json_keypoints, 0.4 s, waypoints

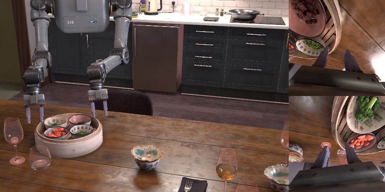R 693 -231 890, 42 2 -91, -10 100 -3, 48. L 662 73 890, 41 7 -91, -10 99 3, 48. Base. Camera 2334 60 1637, -92 13 -36, 14 99 0
{"right": {"points": [642.0, -233.4, 998.7, 696.0, -264.9, 890.9, 689.5, -197.5, 889.2]}, "left": {"points": [612.5, 64.9, 998.7, 658.8, 106.6, 890.7, 665.4, 39.2, 888.8]}, "base": [0.0, 0.0, 0.000]}

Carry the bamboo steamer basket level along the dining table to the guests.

{"right": {"points": [641.7, -233.8, 923.5, 695.7, -265.3, 815.6, 689.2, -198.0, 813.9]}, "left": {"points": [611.9, 64.6, 923.5, 658.7, 106.0, 815.6, 665.2, 38.6, 813.8]}}
